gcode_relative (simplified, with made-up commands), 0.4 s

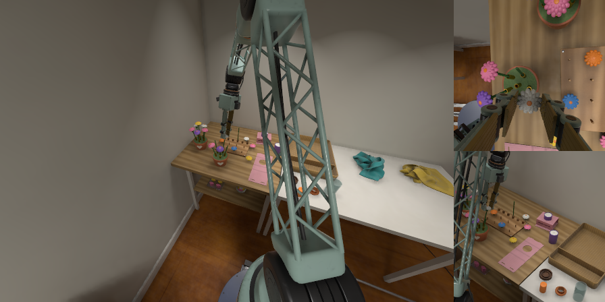R 775 -202 206, -11 21 -97, 50 -83 -24, 42. Base. Head -28 40. Camera 55 170 740, 68 -36 -64, -47 -88 0

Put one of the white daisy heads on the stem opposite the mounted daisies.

G91 G1 X0.2 Y1.1 Z-7.0 A0.3 B0.7 C0.0 S40.2
